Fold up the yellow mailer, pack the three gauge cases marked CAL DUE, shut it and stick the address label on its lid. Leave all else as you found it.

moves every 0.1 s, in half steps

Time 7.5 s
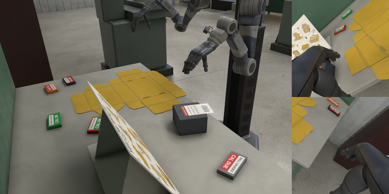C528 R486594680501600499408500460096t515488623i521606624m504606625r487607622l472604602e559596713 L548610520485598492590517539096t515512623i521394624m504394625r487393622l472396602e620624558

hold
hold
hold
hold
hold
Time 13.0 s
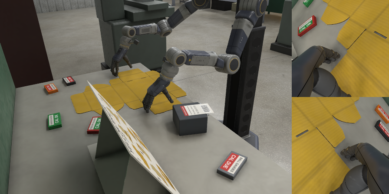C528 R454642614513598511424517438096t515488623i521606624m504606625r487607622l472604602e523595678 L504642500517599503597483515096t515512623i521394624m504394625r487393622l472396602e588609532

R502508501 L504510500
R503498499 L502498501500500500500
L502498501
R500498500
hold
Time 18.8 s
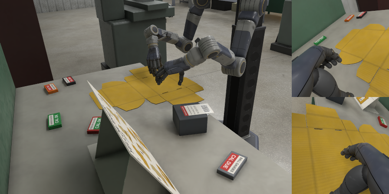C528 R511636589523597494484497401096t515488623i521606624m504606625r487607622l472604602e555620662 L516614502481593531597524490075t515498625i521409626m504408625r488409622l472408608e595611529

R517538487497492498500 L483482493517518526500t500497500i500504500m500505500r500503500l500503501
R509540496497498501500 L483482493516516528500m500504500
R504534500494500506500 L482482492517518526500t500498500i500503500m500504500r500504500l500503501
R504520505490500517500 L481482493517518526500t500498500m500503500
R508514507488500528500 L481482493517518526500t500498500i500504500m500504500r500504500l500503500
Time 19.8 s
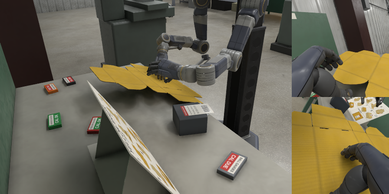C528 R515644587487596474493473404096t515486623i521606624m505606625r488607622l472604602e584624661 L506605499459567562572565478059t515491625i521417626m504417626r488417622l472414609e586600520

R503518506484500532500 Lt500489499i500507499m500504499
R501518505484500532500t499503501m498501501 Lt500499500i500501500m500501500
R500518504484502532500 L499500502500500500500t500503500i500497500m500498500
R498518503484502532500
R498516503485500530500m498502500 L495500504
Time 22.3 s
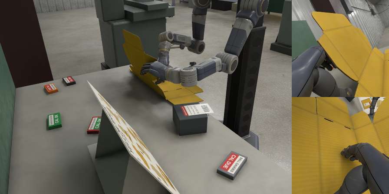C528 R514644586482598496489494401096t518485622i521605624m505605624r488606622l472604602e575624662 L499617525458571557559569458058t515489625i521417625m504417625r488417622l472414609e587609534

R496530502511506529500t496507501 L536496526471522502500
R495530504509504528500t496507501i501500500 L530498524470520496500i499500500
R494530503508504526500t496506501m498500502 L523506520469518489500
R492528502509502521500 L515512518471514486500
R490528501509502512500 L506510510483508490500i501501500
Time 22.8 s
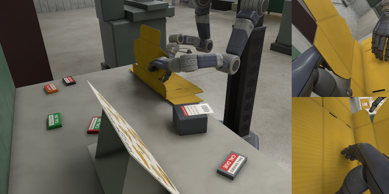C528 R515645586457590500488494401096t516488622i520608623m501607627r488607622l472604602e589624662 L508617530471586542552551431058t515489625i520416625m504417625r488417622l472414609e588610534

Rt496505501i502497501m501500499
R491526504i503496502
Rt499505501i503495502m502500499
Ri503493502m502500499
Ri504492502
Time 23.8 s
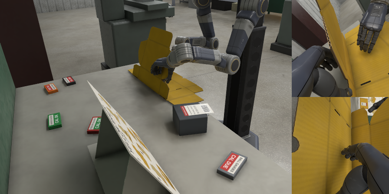C528 R515645586440580503487494401096t512487622i520608623m504606625r488607622l472604602e599622663 L512622533486596524551528419058t515489625i521417626m504417625r488417622l472414609e588610534

R493530508509502533500t503505501 L512536519469504482500i501501500
R493528508508502530500t506505502 L511540520469502482500
R496528507508502526500t508504502i504484504 L511542520471500483500
R493526508508502518500t509504502 L513536517479500488500
R493524508507502508500t510504502i505485504 L515528511488498493500
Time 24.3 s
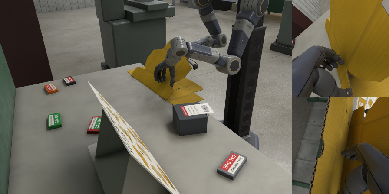C528 R515645585420560505488493401096t510487622i520606624m504606625r488607622l472604602e611617663 L517631537500600499551500414057t515489625i522418626m504417625r488417622l472414609e590612537

R493524508506502501500t511504502 L512526507i499500500
R493524508505502499500t511504502
Rt512504501
Rt513504501i506486503 Lt503500500i502499500
Rt514504501 Lt504500500
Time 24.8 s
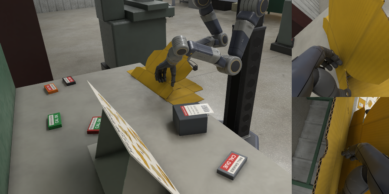C528 R514645586418557506489493401096t511488622i520606624m504606625r488607622l472604602e612617662 L518631538500600498553498415057t513489624i520418625m504417625r488417622l472414609e591613537

Li503499501
Rt514504501i506485504 Lt505500500
R493524508t515503501
Rt516504501i506485504 Lt505500500i503499501
Rt517504501i506485504 Lt505500500
L495516497500502496500i503499501e502498492
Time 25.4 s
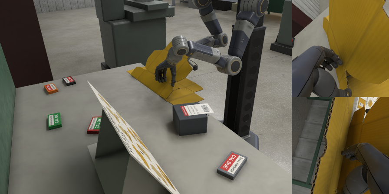C528 R514645586418557506489493401096t512487622i521606624m504606625r488607622l472604602e612617662 L518631538500600498553498415057t514489624i520418625m504417625r488417622l472414609e591613537

R493526508 L484504491505504499500
Rt516504501 L480488486513502505500i503498501
Rt515504501 L482472483522500513500i501499500
L484464484529500517500t498500501
Rt514504501 L483464481531498518500t497500501
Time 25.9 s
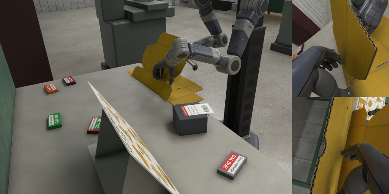C528 R514645585418557505489493401096t513487622i521605624m504606625r488607622l472604602e612617663 L515627535494599511551512415058t518489624i523416626m504417625r488417622l472414609e589611534

L482468480531494518500t497500500i499500500
Rt513504501 L479472481531492518500
L478478483531490518500i499500500
Rt512504501 L478484483529488517500i499500500
L478490483529486514500
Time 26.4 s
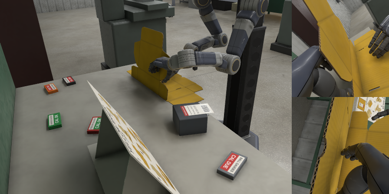C528 R514645585418557505489493401096t513487622i521605624m504606625r488607622l472604602e612617662 L508618530474588540551548429058t515490624i522416626m504417625r488417622l472414609e588610533

L478490483529484514500i499500499
Rt511504501 L473496482529482510500i499501500
L465504480529480503500
L460510477526480499500
R493524508t510504501 L460514477524480495500
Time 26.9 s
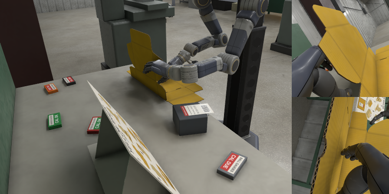C528 R514645585418557506488493401096t512487622i521605624m504606625r488607622l472604602e612617662 L500617525460572556558568454058t515490624i521417626m504417625r488417622l472414609e587609533

R493510508t510505501 L478512466517484494500
R492490507505502491500t510508502i505482504m500497500r500496500l500498501 L502508453511490497500
R486476501505496484500t508504501i505486503m500499500r500499500l500499500 L520502438
R482468492504488477500t503508502i503488502m500496500r500497500l500498501 L533500431t500501500i500498500m500499500r500498500l500499500
R482468487503484471500t497499501i500501500m501500500r500501500l500501500 L548500440495496501500
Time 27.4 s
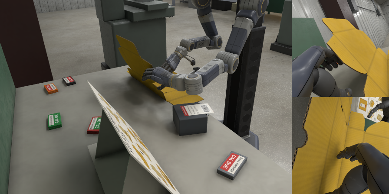C528 R511641585425566504492497400089t521493623i527590628m504604625r488605622l472603603e602621664 L501619511457568560563570466058t515490624i521417626m504417625r488416622l472414609e586605526

R484476484504482470500t494500501i496509499m500497500r500497500l501496502 L565504456487490506500t500502500m500499500l500498500
R482480483503482467500t495496500i495514497m500501500r500500499l500499500 L578508478482484511500t500503500i500497500m500497500r500497500l501498500
R481482485503482467500t497499500m500499500r500499500 L583510493479480513500t500502500i500499500m500498500r500499500
R480484486503482467500 L572510503480484511500t500503500i500497500m500497500r500497500
R479486485503482467500t499501500i499500500r500499500 L553506505485488510500m500498500l500498500
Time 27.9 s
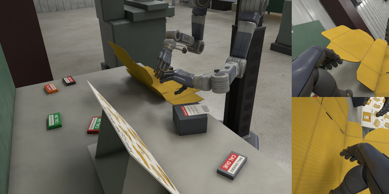C528 R507636580448585496509501400096t516491624i522603625m504603625r488603622l473599605e571624662 L520621504443571541561570463064t515493624i521414626m504414625r488413622l473411609e600616535

R480484484502482469500 L529504503493494505500
R481484482502480469500t500501500m500499500l499502499 L511502502497498501500
R480484484502482469500
R480486484502484469500
R488488489501488478500
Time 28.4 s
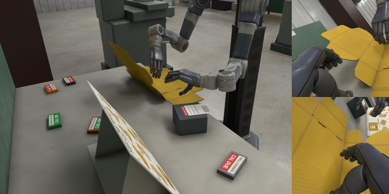C528 R502632574476597493526499403095t515492624i521602626m504602625r488602622l472598605e545616657 L523622504440572536561570463067t515494624i521412626m504412625r488411622l473411609e602618538

R496492495499494490500
hold
R502500501500500500500
hold
hold
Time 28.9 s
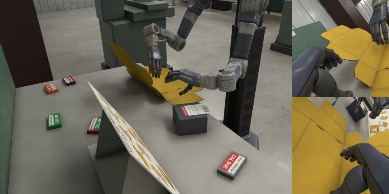C528 R502632573481598492529498404095t515492624i521602626m504602625r488602622l472598605e542615656 L523621504440572537561570463067t515494624i521412626m504412625r488411622l473411609e602618538

hold
hold
R501500503
R501502503
hold
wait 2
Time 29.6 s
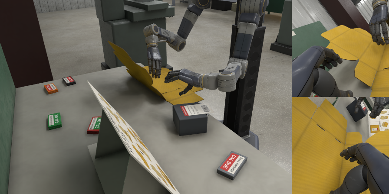C528 R502632573481598492528498404095t515492624i521602626m504602625r488602622l472598605e543615657 L523622504440572537561570463067t515494624i521412626m504412625r488411622l473411609e602618538

B494498500
B481493500
L504496505 B467488500
B458485499
B458485499
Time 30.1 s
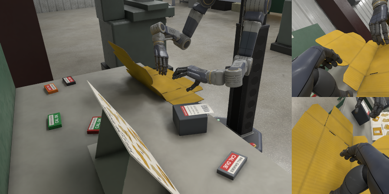C528 R511632583481598492528498404095t515492624i521602626m504602625r488602622l472598605e553615666 L533622513441572537561570463067t515494624i521412626m504412625r488411622l473411609e612618547

B468488500
B484494500
hold
hold
hold
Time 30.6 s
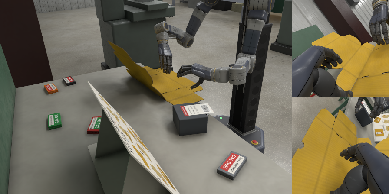C528 R517633588481598493528498404095t515492624i521602626m504602625r488602622l472598605e559615672 L538622519441572537561570463067t515494624i521412626m504412625r488411622l473411609e618617553

hold
hold
hold
hold
hold
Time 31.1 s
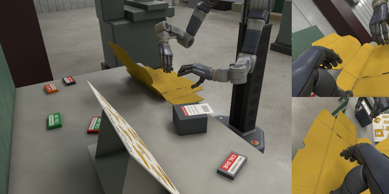C528 R518632589481598492528498404095t515492624i521602626m504602625r488602622l472598605e559615672 L539622519441572537561570463067t515494624i521412626m504412625r488411622l473411609e618618553

hold
R498480499 L520500509t500501500i500499500m500499500r500499500l500497499
R491470492 L543504518500498500500t500504500i500497500m500497500r500497500l500496498
R469494470500498500500 L567508527m500497500
R448528449500494500500 L585512533499498502500t500504500i500496500m500496500r500496500l499496499
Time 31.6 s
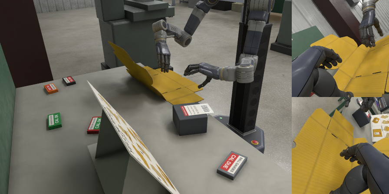C528 R515629586481598492529498404095t515492624i521602626m504602625r488602622l472598605e554612670 L547623523440572536562570463072t515497624i521410626m504410625r488409622l473410609e623620559

R442544441 L595516539501498503500t500503500m500497500l499495498
R444550445497496501500 L597520544502498501500t500504500i500496500m500496500r500496500l499494498
R462552462497496501500 L593526554502498501500m500497500r500497500
R481550482 L583532564t500504500i500496500m500496500r500496500l500497499
R494546494 L563540578502502501500l500498499
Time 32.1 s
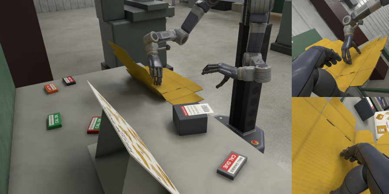C528 R502644573482598491533498405095t515492624i521602626m504602625r488602622l472598605e547605661 L573630538438571534561571465084t515503624i521403626m504404625r488403622l472403606e636624578

R498540499 L545548586503504502500t500503500i500497500m500497500r500497500l500498499
R500536504 L524556590502504504500m500498500l500498499
Rt500504501 L506560589501504503500t500502500i500498500m500497500r500497500l500497498
Rt501505502 L498560591502506501500r500498500
L496560590503506502500t500502500i500498500m500498500r500498500l500497499
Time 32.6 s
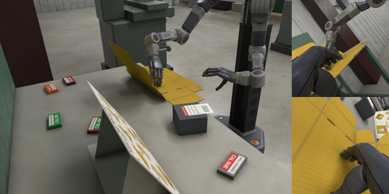C528 R503644573480598491532498405096t514489623i520601626m504602625r488602622l472598605e548605660 L578646563438568538558573464091t515506624i521400626m504400625r487400622l473403606e650621598

Rt501506502i501500500 L493564584
L488570576502504501500m500499500
Rt501506502 L474582557
Ri501497501m500498500 L459590532
Rt501510502i500495501m500497500 L446580513
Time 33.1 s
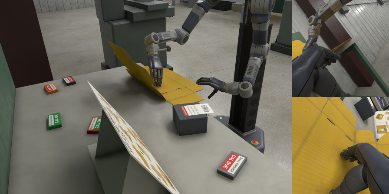C528 R503644573480598491532498405096t514490624i521602625m504601625r488602622l472599605e548605660 L571667579438567541556574464093t515507624i521399626m504399625r487399622l472399604e655619601

Rt501512503i500493502 L439560502
Rt501511503i500494501 L433530489
Ri500495501 L431506479
L445494480
Rt501508502i500496501 L466488487
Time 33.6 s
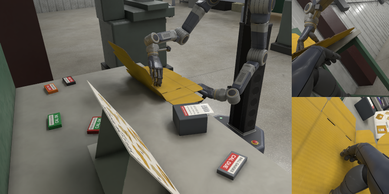C528 R503644573480598491532498405096t514490624i521602625m504599625r488602622l472599605e548605660 L557672576438567541556574464093t515507624i521399626m504399625r487399622l472399604e647623589

Rt501506502m500501500 L482470494
Rt501505501i500497501 L496452500
L502440504498496499500
Rt501504501i500498500m500501500 L506436506496492495500
L506436506494488490500
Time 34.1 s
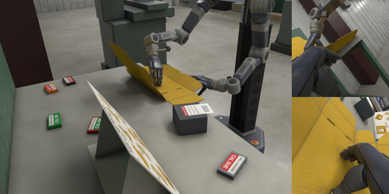C528 R503644573481598490532497405096t514490623i521602625m504600625r488602622l472599605e548605660 L556658576439570536561571465093t515507624i521399626m504400625r488402623l472399604e652621594

Ri500498501 L502436504490484485500r500497499
L496442502489480480500r500496499
Rt501504502 L490450501488480477500r500495498e523484527
Rt501506502i501498500 L483456497487480474500l499500500
Rt501508502i501497500m500499500 L478458494488480472500r499496499l499499500
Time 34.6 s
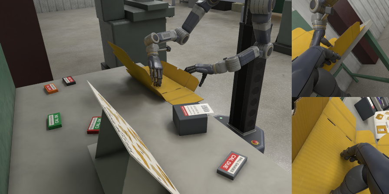C528 R503644573480598491532497405096t514490624i520602625m504600625r488602622l472599605e548605660 L555645576451585518580552471093t515507624i521399626m504399625r488398621l473403606e659617602

Rt501511503i501495501m500498500 L473460494491480472500
Rt501510502 L468464491491478472500l499496498
L460468489491480472500l498494497
Rt502508502i501496501m500501500 L457474487492482470500l497492496
L457484487495482469500l497491496
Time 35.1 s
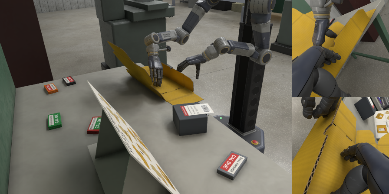C528 R503644573480598491532498405096t513490623i520602625m504599625r488602622l472599605e548605660 L547637573474597504595526484093t515507624i521399626m504399625r487397621l473401605e652622591

Rt502507502i501497501 L457492487495482469500r499499500
Rt502506502m500501500 L459500488496482467500r499500500l497495497
L461506487497482468500l498498499
Rt502505501i501498501m500501500 L474510489500486477500l500502501
Rt501506502i501497501 L486510492499492486500l501502501
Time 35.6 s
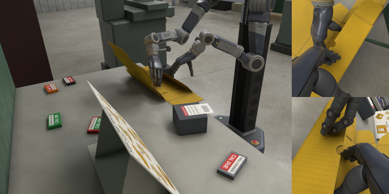C528 R503644573480598491532498405096t514490623i520602625m504600625r488602622l472599605e548605660 L539636571497600500600503498093t515507624i521399626m504399625r489400622l471397603e634624570

Rt501508502i501496501 Lr497496499
Rt501507502i501497501 Lr497496499
Rt501506502 Lr497495499
L498508496r497495500
Rt502507502
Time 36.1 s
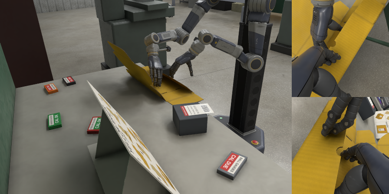C528 R503644573480598491532498405096t513490624i520602625m504600625r488602622l472599605e548605660 L539636571498600499600502498093t515507624i521399626m504399625r488400622l472399604e632624569

Rt502511502i501495501m500498500 Lr497495499
Rt502513503i501494501 Lr497494499
Rt502516503i501492501m500497500
Rt502513503i501494502m500499501 Lr497494499
Rt502510503i501495502m500501501
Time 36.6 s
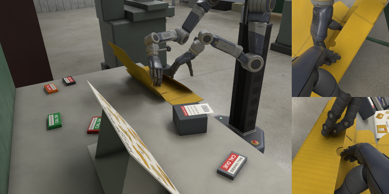C528 R502644573480598491532498405096t514490624i520602625m504598625r488602622l472599605e548605660 L539636571498600499600502498093t515507624i521399626m504399625r487399622l472399604e632624569

Rt502508502i501496501m500502500
Rt501506502
Rt501508502i501497501
Rt502510502m500501500 Lr498493498
Rt502511503i501497501
Rt502517503i501493501m500498500
Rt502514503i501494501m500499500
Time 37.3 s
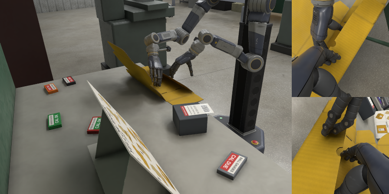C528 R502644573480598491532498405095t514490624i520601626m504599625r488602622l472599605e548605660 L539636571498600499600502498093t515507624i521399626m504399625r487399621l472399604e632624569

hold
Rt502511502i501494501m500501500
Rt502509502i501496501
Rt502507502i501497501m500502500
Rt502506502
Rt502505502i501498501
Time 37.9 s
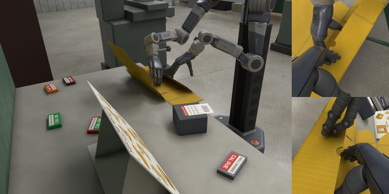C528 R502644573480598491532498405096t514490624i520602625m504600625r488602622l472599605e548605660 L539636571498600499600502498093t515507624i521399626m504399625r487399621l472399604e632624569

Rm500501500
Rt501506502i501497501
hold
Lr499493499
hold
Rt502507502m500499500
Rt502508502i501497501
Rt502509502i501496501
Rt502510502
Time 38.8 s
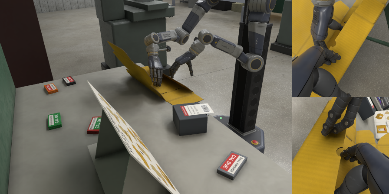C528 R503644573480598491532498405096t513490624i520602625m504600625r488602622l472599605e548605660 L539636571498600499600502499093t515507624i521399626m504399625r488398622l472399604e632624569

L499508497503502499500
Rt502508502 L512508500502508508500
Rt502507502i501497501 L524506502502514520500
Rt501506502i501498501m500501500 L533506507503518527500r499496499
L536510509506518529500r500498499
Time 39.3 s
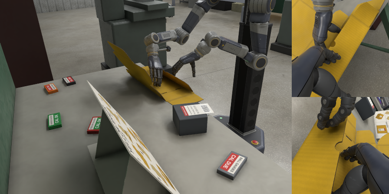C528 R502644573480598491532498405096t514490623i520601626m504600625r488602622l472599605e548605660 L543636572484599501598516490093t515507624i521399626m504399625r486394621l472399604e644624580

Rt501505501 L538518510506518529500
Rt501506501 L538524510506518529500r500501500
Rt502511503i501496501m500498500 L536530509506518529500r500502500
Rt502515503i501494501m500497500 L532534509507520527500r501504501l500501500
Rt502512503i501495501m500498500 L527532506508518523500r501504501
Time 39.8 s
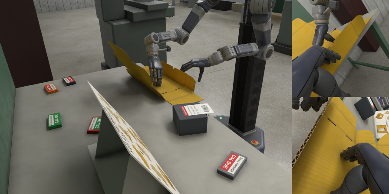C528 R502644573480598491532498405096t513490624i520602625m504599625r488602622l472599605e548605660 L553641575458590512586544476093t515507624i521399626m504399625r487396621l472399604e659618600

Rt502509502i501496501m500501500 L522528506506514517500e507490527
Rt502508502i501496501 L511518504504506509500l500499500e502494517
Rt502506502i501497501 L502508501501502503500
Rm500501500
Rt502505501
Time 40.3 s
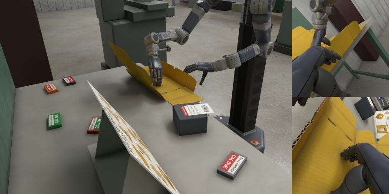C528 R502644573480598491532498405096t514490624i520602625m504600625r488602622l472599605e548605660 L556644576451585517581552472093t515507624i521399626m504399625r487398622l472399604e660616604

Rt501506502
Rt501508502i501496501
Rt502507502i501497501 L494502499
Rt502506501i501498500 L494504499
Rt502505501
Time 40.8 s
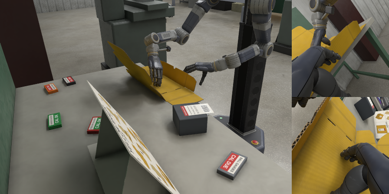C528 R502644573480598491532498405096t513490623i520602625m504600625r488602622l472599605e548605660 L556645576451586517581552472093t515507624i521399626m504399625r487398622l472399604e660617604

hold
Rt502505502i501498501m500501500
hold
Ri501499501 L500494496
Rt501504501 L506480485
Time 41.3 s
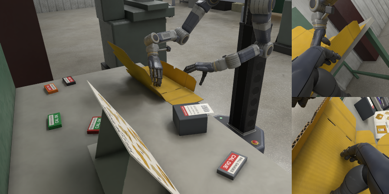C528 R502644573480598491532497405096t514490624i520602625m504601625r488602622l472599605e548605660 L556644576451586517581552472093t515507624i521399626m504399625r487398622l472399604e660617604

Rt501507502i501497501m500499500 L515462470
Rt502512503i501495501m500498500 L523442456503498499500
Rt502519504i501491502m500496501 L519436447508492498500t500502500i500499500m500498500r500499500l500499500
Rt502523503i501489502m500495500 L503444444516484493500
Rt502519503i501490502m500497500 L485458445521478491500t500502499i500498499m500497500r500498500l500498499
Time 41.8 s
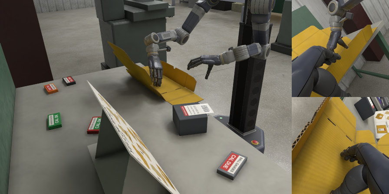C528 R502644573480598491532498405095t513491624i520602625m504599626r488602622l472599605e548605660 L560630564451585519583552480096t515509624i521399626m504398625r487398622l473399604e655619601

Rt502516503i501492502m500499500 L474470450524476491500t500501500r500498500
Rt502512503i501494502 L471478453524476491500t500501500i500496499m500498500r500497500
Rt502509502i501495501m500502500 L470478455524474491500t500501500
Rt502507502i501496501m500503500 L471484453523472492500t500502499i500494498m500498500r500498500l500498499
Rt502506502i501497501 L473498452520470498500
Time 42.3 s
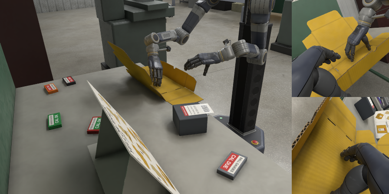C528 R502644573480598491532498405095t514490624i520602625m504598625r488602622l472599605e548605660 L554623551453584527588546512096t515511623i521397625m504395625r487394622l472397603e647623591

Rt501506502i501498501m500502500 L473520454514472504500
Rt501505501 L476546461505474512500
Rt501508502i501497501 L470556464498476515500
Rt502512503i501495501m500499500 L449546461497484510500
Rt502513503 L428528461499494502500
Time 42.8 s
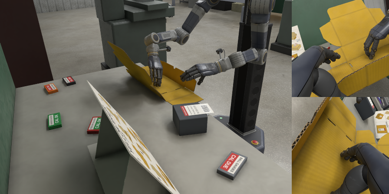C528 R502644573480598491532498405096t513490624i520601626m504600625r488602622l472599605e548605660 L545632540441578520579552533096t515512623i521396625m504394625r487393622l472395602e647623590

Rt502512503i501495501 L417516468501498494500
Rt502509502i501496501 L417510487505500484500
Rt502508502i501497501m500501500 L430508508511498474500
Rt502506502 L446508522514496469500
Ri501498501 L462508529514492469500t502498501
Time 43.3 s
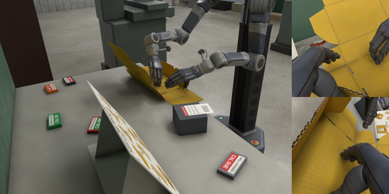C528 R502644573480598491532498405096t514490623i520601625m504600625r488602622l472599605e548605660 L527636538455586525586534538096t513513622i521396625m504394625r487393622l472395602e635624572

Rt501505501m500501500 L471508534512490468500t503498501
Rt501506502 L475508539512490468500t504498501
Rt501511503i501496501m500499500 L476510542511490469500
Rt501515503i501495501m500498500 L481510537509490473500t505500500
Rt501516503i501494501 L488506521508494479500
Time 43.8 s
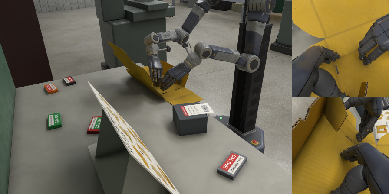C528 R502644573480598491532497405096t514490624i520601626m504599625r488602622l472599605e548605660 L521638547478592531588505547096t514510623i521396625m504394625r487393622l472395602e624622564

Rt502519504i501491502m500497501 L503502490t505502499
Rt502515503i501493502m500499500 L517496454504500500500t503502499
Rt501512503i501494502 L531494426507500504500t502501499
Rt501510502i501495501m500501500 L539496409505504503500t500500501e508496474
Rt501508502i501496501 L542500404503508502500t498501501
